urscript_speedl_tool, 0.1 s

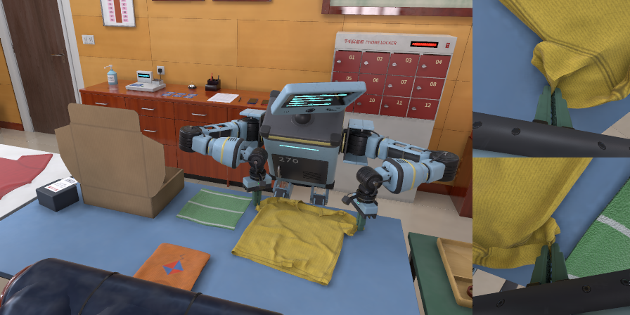R 95 759 1221, 0 100 0, -92 0 -39, 4. L 481 761 1057, 0 100 -1, -10 1 100, 4. Base. Camera 1536, 0 41 91, 100 -1 0

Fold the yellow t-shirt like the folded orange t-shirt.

speedl(in_tool([-0.014, -0.005, -0.061, 0.00, 0.00, 0.17]), a=5) # right
rq_move(255) # right
speedl(in_tool([-0.006, -0.008, -0.060, 0.00, 0.00, -0.35]), a=5) # left
rq_move(255) # left
set_base([0.000, 0.000, 0.00])
